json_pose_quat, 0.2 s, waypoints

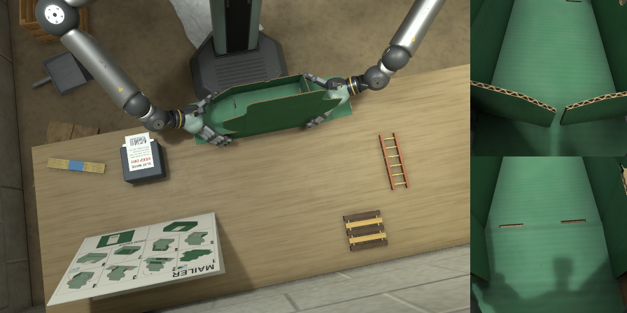R 492 -167 893, -1 86 -52, 100 1 0, 126, tips 0 -86 139, 23 83 141, 0 83 141, -23 83 141. L 489 119 894, -1 -87 -50, -100 2 -1, 126, tips 0 95 132, 23 -83 140, 0 -79 143, -23 -77 145. Base. Camera 846 -193 2009, -19 4 -98, 19 98 0
{"right": {"position": [0.492, -0.167, 0.893], "rotation": [0.351, -0.612, -0.619, -0.346], "gripper": 0.126, "thumb": [0.000, -0.086, 0.139], "index": [0.023, 0.083, 0.141], "middle": [0.000, 0.083, 0.141], "ring": [-0.023, 0.083, 0.141]}, "left": {"position": [0.489, 0.119, 0.894], "rotation": [0.355, 0.605, -0.618, 0.354], "gripper": 0.126, "thumb": [0.000, 0.095, 0.132], "index": [0.023, -0.083, 0.140], "middle": [0.000, -0.079, 0.143], "ring": [-0.023, -0.077, 0.145]}, "base": [0.000, 0.000, 0.000]}

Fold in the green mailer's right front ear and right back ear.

{"right": {"rotation": [0.349, -0.614, -0.617, -0.347], "thumb": [0.000, -0.083, 0.141], "index": [0.023, 0.081, 0.142], "middle": [0.000, 0.080, 0.143], "ring": [-0.023, 0.082, 0.142]}, "left": {"position": [0.487, 0.118, 0.889], "rotation": [0.356, 0.609, -0.615, 0.351], "thumb": [0.000, 0.078, 0.142], "index": [0.023, -0.078, 0.143], "middle": [0.000, -0.078, 0.143], "ring": [-0.023, -0.054, 0.151]}}
